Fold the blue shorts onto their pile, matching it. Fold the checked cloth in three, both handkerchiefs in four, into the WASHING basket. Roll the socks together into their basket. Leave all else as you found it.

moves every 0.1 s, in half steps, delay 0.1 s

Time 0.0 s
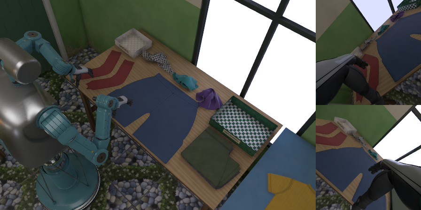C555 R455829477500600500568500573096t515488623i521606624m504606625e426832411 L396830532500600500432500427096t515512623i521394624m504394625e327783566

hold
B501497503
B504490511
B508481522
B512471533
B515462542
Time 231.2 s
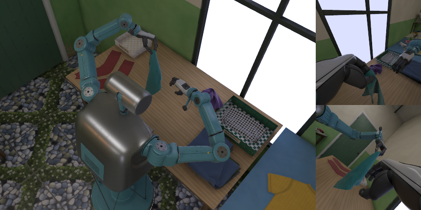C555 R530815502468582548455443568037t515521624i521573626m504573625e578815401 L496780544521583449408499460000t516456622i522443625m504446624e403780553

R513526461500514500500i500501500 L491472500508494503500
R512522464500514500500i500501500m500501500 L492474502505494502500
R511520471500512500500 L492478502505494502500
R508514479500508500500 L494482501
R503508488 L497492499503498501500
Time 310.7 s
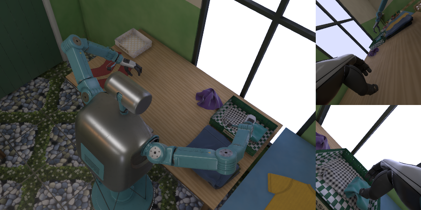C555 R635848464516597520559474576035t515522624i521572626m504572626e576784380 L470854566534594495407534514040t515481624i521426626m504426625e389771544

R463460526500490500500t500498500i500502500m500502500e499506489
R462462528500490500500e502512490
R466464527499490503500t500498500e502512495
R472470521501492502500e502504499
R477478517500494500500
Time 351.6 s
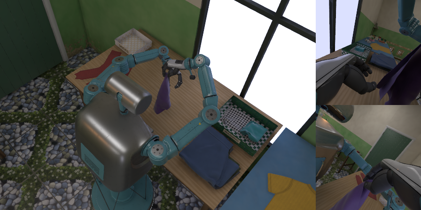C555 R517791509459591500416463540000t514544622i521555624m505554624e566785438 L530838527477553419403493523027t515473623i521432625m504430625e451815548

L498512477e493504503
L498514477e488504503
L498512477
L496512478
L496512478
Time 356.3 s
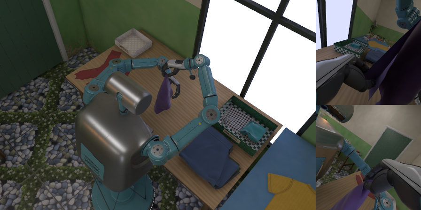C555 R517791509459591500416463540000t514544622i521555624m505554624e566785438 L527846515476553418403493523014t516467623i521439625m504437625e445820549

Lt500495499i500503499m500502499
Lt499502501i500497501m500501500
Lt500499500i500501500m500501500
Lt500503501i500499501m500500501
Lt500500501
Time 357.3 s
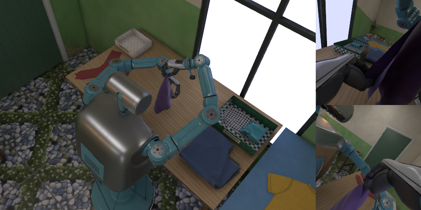C555 R517791509459591500416463540000t514544622i521555624m505554624e566785438 L527846515476553418403493523006t515463623i521444625m504440625e445820549

Lt501494499i500503499m500502500
Lt500499501i500501501m500504500
Lt500498499i500502499m500502499
Lt499503501i500498501m500501500
Lt500499500i500502500m500501500
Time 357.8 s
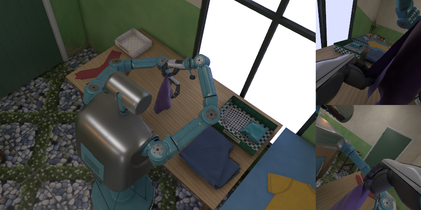C555 R517791509459591500416463540000t514544622i521555624m505554624e566785438 L527846515476553418403493523003t515461623i521445625m504442624e445820549

Lt501492498i500506499m500503500
Lt502484494i499511496m500505498
Lt502483493i499511495m500506497
Lt502483493i499511495
hold
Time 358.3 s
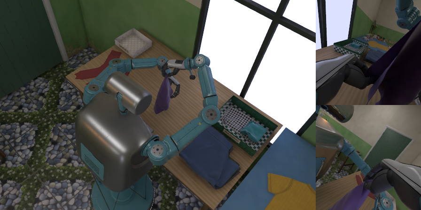C555 R517791509459591500416463540000t514544622i521555624m505554624e566785438 L527846515476553418403493523000t515458623i520446625m504447623e445820549

hold
hold
Li500512495
hold
hold
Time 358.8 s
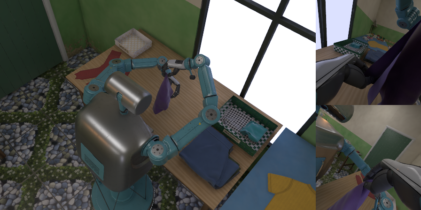C555 R517791509459591500416463540000t514544622i521555624m505554624e566785438 L527846515476553418403493523000t516457623i522446625m504447623e445820549

hold
Li498512495
hold
hold
hold
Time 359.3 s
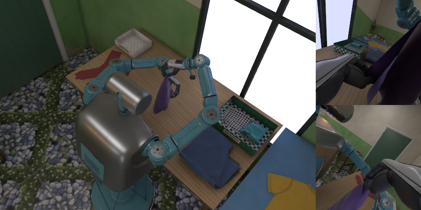C555 R517791509459591500416463540000t514544622i521555624m505554624e566785438 L527846515476553418403493523000t515457623i522446625m504447623e445820549

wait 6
Lt502488495i499510496m500502500
Lt501491496i499508497m500501500
Lt501492497i499507497m501500500
Lt501496499i499504499m500499501
Lt500505501i500498500m500495502
Lt500509502i500494501m500493502
Lt500510501i500494500m500493501
Lt500507501m500496500
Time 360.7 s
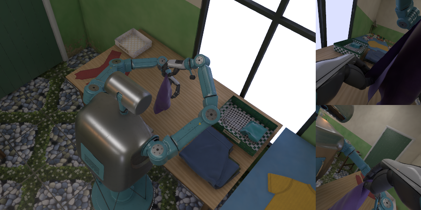C555 R517791509459591500416463540000t514544622i521555624m505554624e566785438 L527846515476553418403493523009t515464624i521441625m504441625e445820549

Lt500503500m500499500
hold
Lt500502500i500497500m500497500
hold
Lt500502500m500498500
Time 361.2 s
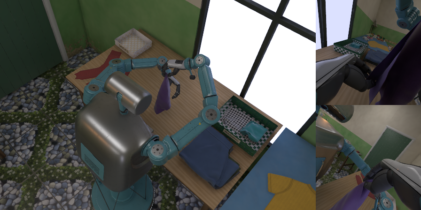C555 R517791509459591500416463540000t514544622i521555624m505554624e566785438 L527846515476553418403493523016t515468624i521437625m504437625e445820549

hold
Lt500503500i500498500m500498500
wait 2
Lm500499500
L503496505t500501500i500498500m500498500
L506488517
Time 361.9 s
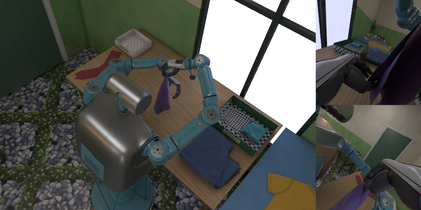C555 R517791509459591500416463540000t514544622i521555624m505554624e566785438 L527846515476553418403493523022t515472624i521435625m504435625e445820549

L510478531t500502500i500498500m500498500
L511472543
L508472547t501502500i500499500m500499500
L500480542500498500500i500499500m500499500
L489488534499492498500
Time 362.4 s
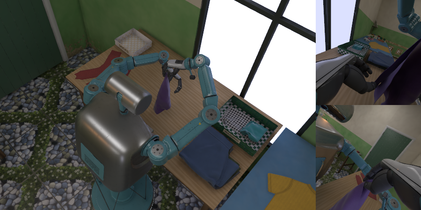C555 R517791509459591500416463540000t514544622i521555624m505554624e566785438 L529840525477553418403493523027t515474624i521433625m504432625e450816548

L476494529498482496500t500501500
L466498522498474496500e418506527
L459502521498470496500e404504526
L456504518498470496500
L455504516497470495500
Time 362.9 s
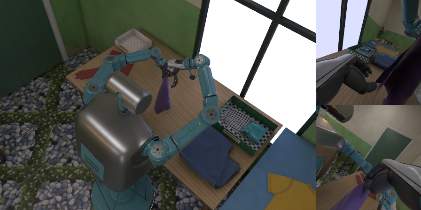C555 R517791509459591500416463540000t514544622i521555624m505554624e566785438 L522839531495552415400496503028t515475624i521432625m504432625e429817554

L457502511497470495500
L461502507496472495500
L470502501497472497500
L479502497499474498500
L485504491499476498500
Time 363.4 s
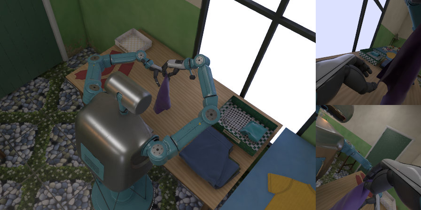C555 R517791509459591500416463540000t514544622i521555624m505554624e566785438 L513840533520550416403499476028t515475624i521432625m504432625e408817554

L489504490499478498500
L491504489500478500500
L493502490500480500500
L495500489500482500500
L496500491500486500500
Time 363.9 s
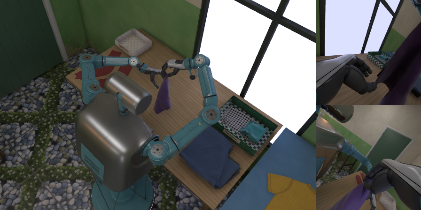C555 R517791509459591500416463540000t514544622i521555624m505554624e566785438 L511840531536550421409500459028t515475624i521432625m504432625e400815553

L498500492500492500500
L500502496500496500500
hold
hold
hold
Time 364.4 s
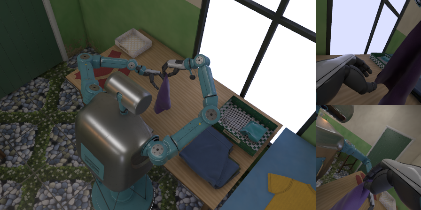C555 R517791509459591500416463540000t514544622i521555624m505554624e566785438 L511841529541550424412500452028t515475624i521432625m504432625e398813553

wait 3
L501502497
L504504494
L506506489
L507508486
L509510485e511496504
L510512484e511496504
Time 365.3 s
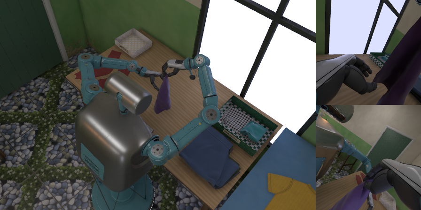C555 R517791509459591500416463540000t514544622i521555624m505554624e566785438 L512842527541550424412500452028t515475624i521432625m504432625e399814553

L510512484e512500503
L510510482e512502503
L510510482e512500503
L510512482
L510512482
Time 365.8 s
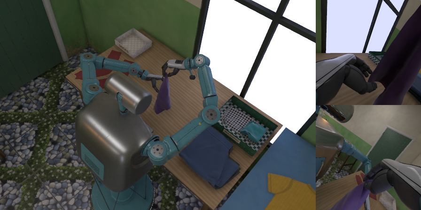C555 R517791509459591500416463540000t514544622i521555624m505554624e566785438 L515845522541550424412500452028t515475624i521432625m504432625e403813554

L510512482
L510510484
L509510487
L506508489
L505506491
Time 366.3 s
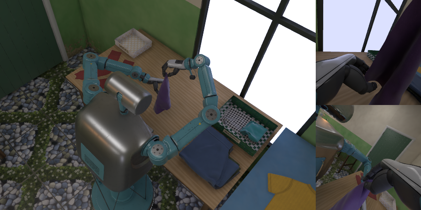C555 R517791509459591500416463540000t514544622i521555624m505554624e566785438 L518848518541550424412500452028t515475624i521432625m504432625e406814555

hold
hold
L500500500
hold
hold
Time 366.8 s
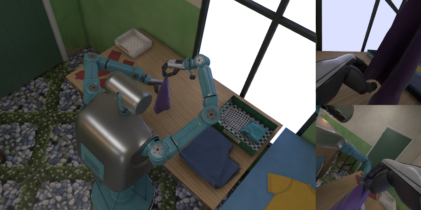C555 R517791509459591500416463540000t514544622i521555624m505554624e566785438 L518849517541550424412500452028t515475624i521432625m504432625e406814555

hold
Lt500498500i500502500m500503500
Lt500497500i500501500m500501500
Lt501491498i500505499m500503499
Lt500499500i499500500m500501500
Lt500495499i500504499m500503499
Lt499502501i500500501m500501501
Lt499500500
Lt500493498i500504499m500502499
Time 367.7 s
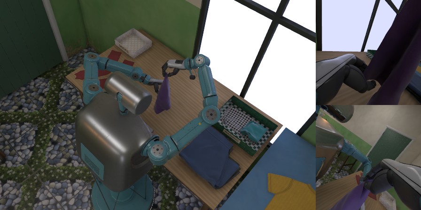C555 R517791509459591500416463540000t514544622i521555624m505554624e566785438 L518849517541550424412500452019t515469624i521436625m504435625e406814555

Lt500501501i500501500m500501500
Lt501495499i500505499m500503499
Lt500503502i500499501m500501501
Lt500496499i500502499m500501499
Lt500502501i500500501m500501501
Lt500498500i500501500m500501500
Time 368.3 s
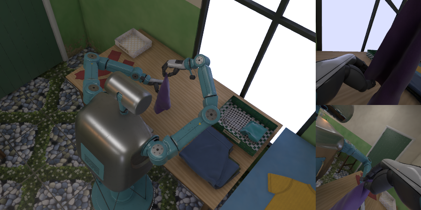C555 R517791509459591500416463540000t514544622i521555624m505554624e566785438 L518849517541550424412500452013t515466624i521439625m504438625e406814555

Lt501492498i500505499m500503499
Lt500499500i500501500m500501500
Lt500495498i500504499m500502499
Lt499503501i500499501m500500501
Lt500501500
Lt500495499i500503499m500502500
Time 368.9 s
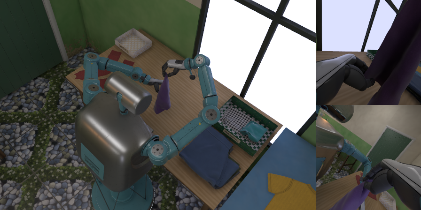C555 R517791509459591500416463540000t514544622i521555624m505554624e566785438 L518849517541550424412500452007t515463623i521442625m504440625e406814555

Lt500501501i500501500m500502500
Lt500499500i500502499
Lt501493497i499506498m500503498
Lt500501500i500499500m500501500
Lt500495498i500502499m500502499
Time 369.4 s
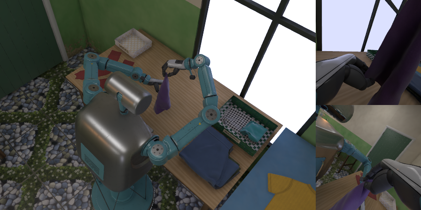C555 R517791509459591500416463540000t514544622i521555624m505554624e566785438 L518849517541550424412500452000t516459622i521445624m504443624e406814555

Lt501489497i500506498m500503499
Lt502485494i499510496m500505498
hold
Lt502486494
Li500511496
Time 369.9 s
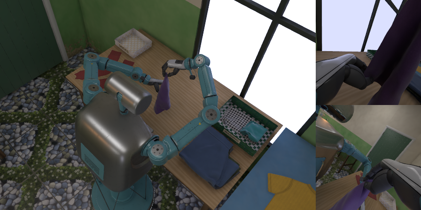C555 R517791509459591500416463540000t514544622i521555624m505554624e566785438 L518849517541550424412500452000t515458622i520444624m504447623e406814555

hold
Lm500502499
hold
hold
hold
hold
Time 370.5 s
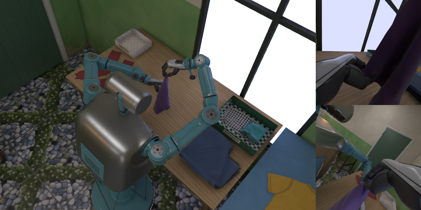C555 R517791509459591500416463540000t514544622i521555624m505554624e566785438 L518849517541550424412500452000t515457622i522444624m504448622e406814555

Lm501501500
hold
R500500500502500499500 L501500502
R499500498501500497500 L503496512504504500500
R499500498503498497500 L506492523508508503500
R497500497504498494500 L509486533512514503500
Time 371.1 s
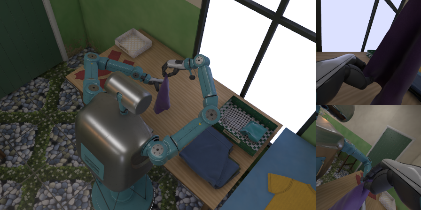C555 R517791509460592500416463540000t514544622i521555624m505554624e566785438 L518848519540552424411501454000t515457622i522445624m505448623e407814555

R496500495506498493500 L511482539517516503500
R497502493505500491500 L512476545520518504500
R496502491505498491500 L513472547520520506500e532482507
R495502489505498491500 L513472542520522506500
R495504489507498490500 L511472539521520503500
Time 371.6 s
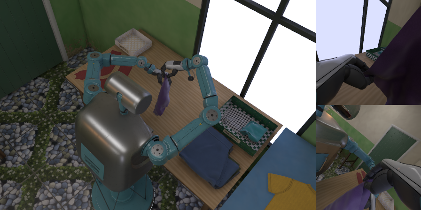C555 R516792507467594504412468536000t514544622i521555624m505554624e567783436 L521842531523567429404503471000t515457622i522445624m505448623e414812556

R495504489507498490500 L510470535521520503500
R492504488507498492500 L508468532521518503500t502486495i499511496
R493506485509498491500 L508468532523518503500
R494508483508498490500 L507466530524516500500
R492510482508498490500 L505466526526516499500i498512495m500503499
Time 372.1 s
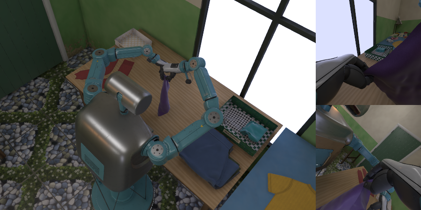C555 R514793504475596510410473533000t514544622i521555624m505554624e568783433 L523835540511579440401505488000t515456622i522445625m505447623e422808557

R491514480510498489500e511490475 L505462526526516499500t502486494m500504499
R491516480510498489500e511494475 L506462523524516500500
R493516479510498489500 L506462517524516500500
R493516479508496490500 L503460512526516499500i499513495
R492516482508496490500 L501458506525516497500
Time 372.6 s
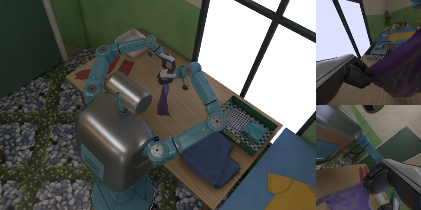C555 R513798499486597519406481529000t514544622i521555624m505554624e571782427 L524825547504592460400507506000t515455622i521444625m505447624e430799556

R492518484510498489500 L499458503527512496500
R492520484510498489500 L497458499526510495500
R492518484511498491500 L497456497528510494500m500504498e495464498
R493520485511498491500 L497456497528508494500
R494520487511496491500 L497456495526508495500
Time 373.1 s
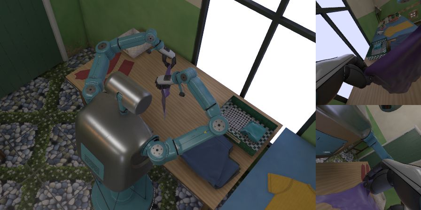C555 R511803495495596529404487525000t514544622i521555624m505554624e574783422 L523813547506599484402508517000t515455622i522444625m504447624e430790556

R495520489509496491500 L497460495522508496500
R496516491507498492500 L498468496518506496500
R497512493506500495500 L499478498512504497500
L499488498
hold
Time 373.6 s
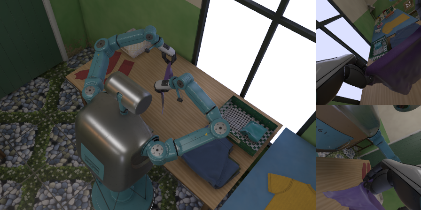C555 R510806493500594535403491523000t514544622i521555624m505554624e575783420 L523806547508600498403509523000t515455622i522444625m504447624e430786555

L500500500500500500500
hold
R500500500
Re498490496
hold
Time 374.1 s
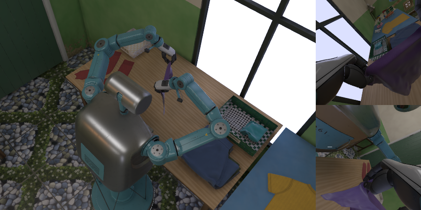C555 R510806493500594535403491523000t514544622i521555624m505554624e575784419 L523806547508600498403508523000t515455622i522444625m504447624e430786555

hold
hold
hold
hold
hold
hold
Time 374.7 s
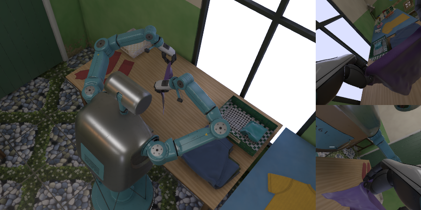C555 R510806493500594535403491523000t514544622i521555624m505554624e575782419 L523806547508600498403508523000t515455622i522444625m504447624e429786555

hold
hold
hold
hold
hold
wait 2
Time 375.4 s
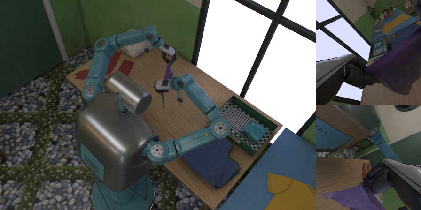C555 R510806493500594535403491523000t514544622i521555624m505554624e575782419 L523806547508600498403509523000t515455622i522444625m504447624e429786555

hold
R517504499 L518504501
R536508497 L538508500
R551516496 L554516502
R557522496 L556522503
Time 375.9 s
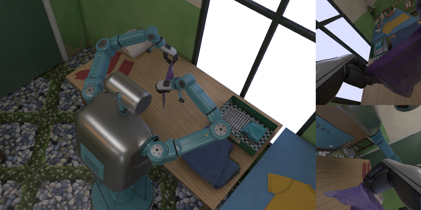C555 R515807493500594535403491523000t514544622i521555624m505554624e576785416 L528807547508600498403508523000t515455622i522444625m504447624e436786554

R549530497 L550532503
R539536498499500498500 L541538503502500499500
R522542499 L523542503
R504548500 L505548502501500502500
R486554504 L487552506502500504500e484516508
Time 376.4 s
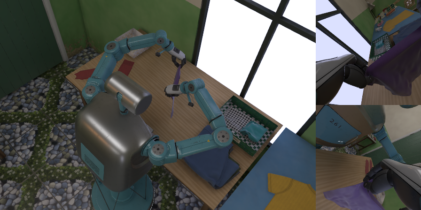C555 R525815492500594535403492523000t514544622i521555624m505554624e578791412 L538815548508600498403508523000t515455622i522444625m504447624e443789552

R477556506e501520506 L477554506503500505500
R466550507501500502500e500516509 L467550509
R459546508502500504500e498518514 L460546509
R456542509501500506500e496520520 L455544512499500503500
R452540511501500506500e494518525 L451540514
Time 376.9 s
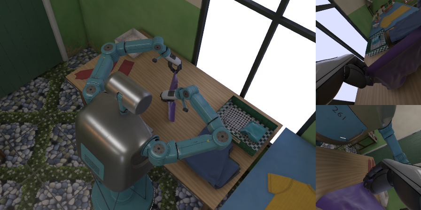C555 R518829494499594535403490523000t514544622i521555624m505554624e578797414 L531829550505600499403505523000t515455622i522444625m504447624e436795555

R452540511 L450540512
R451540509502500504500 L450540512501500502500
R452540511502500504500 L453540513
R454542510502500504500 L455542512
R454544510 L455542512
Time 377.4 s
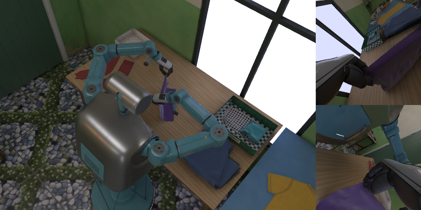C555 R504841497495593536404486523000t514544622i521555624m505554624e575803423 L517841553504600500403504523000t515455622i522444625m504447624e421801557

R456542509502500504500 L455542512
R456540509 L454540510
R454540510499500503500e483516534 L452540511
R449538513e478516539 L449538513
R444536513501500502500e474520543 L445536514
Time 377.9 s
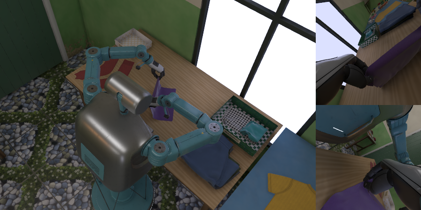C555 R492852500493593536404484523000t514544622i521555624m505554624e571808432 L505852556503600500403503523000t515455622i522444625m504447624e408805556

R438536513 L439536515
R436536514 L435536517
R445530514 L443528515
R460520509 L460520509
R498504501501500506500 L500504500502500508500
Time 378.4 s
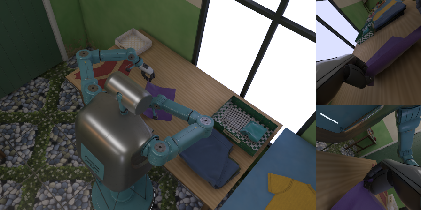C555 R476861504492593537404483523000t514544622i521555624m505554624e562815443 L489861560504600500403504523000t515455622i522444625m504447624e395807553

R534492493503500512500 L534490493503500516500
R560490486505500515500 L560488486505500520500e580486520
R567492482504500518500 L567492482506500522500
R563498484504500522500 L564496486505500520500
R556504487506500522500 L556504487505500515500
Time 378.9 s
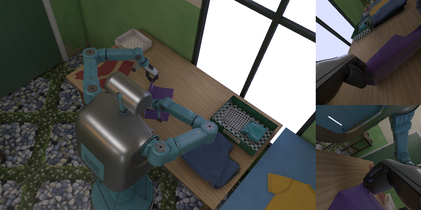C555 R487859501481590539407470522000t514544622i521555624m505554624e571818427 L500859557489599503404488524000t515455622i522444625m504447624e414805557

R544508491504500518500 L544506491503500512500
R532508492504500514500 L532506492504500509500
R518506496 L517504494
hold
hold
